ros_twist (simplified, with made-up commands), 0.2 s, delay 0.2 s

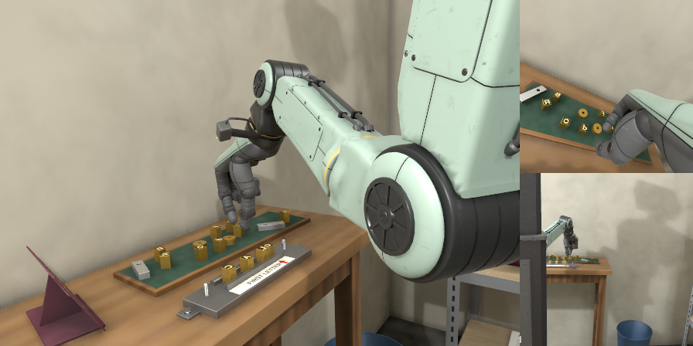R 465 -381 67, 2 -1 -100, 82 -58 2, 11, tips 20 35 148, 21 78 150, 8 52 89, -13 49 80. Base. Camera 153 254 285, 38 -91 -19, -93 -37 -6

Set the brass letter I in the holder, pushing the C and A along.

twist: {linear: {x: 0.032, y: -0.107, z: -0.013}, angular: {x: 0.03, y: -0.01, z: 1.02}}
gripper: {position: 0.012}
thumb: {thumb_x: 0.000, thumb_y: 0.000, thumb_z: 0.000}
index: {index_x: 0.000, index_y: 0.000, index_z: 0.000}
middle: {middle_x: 0.000, middle_y: 0.000, middle_z: 0.000}
ring: {ring_x: 0.000, ring_y: 0.000, ring_z: 0.000}
cmd_vel: {linear: {x: 0.000, y: 0.000}, angular: {z: 0.00}}
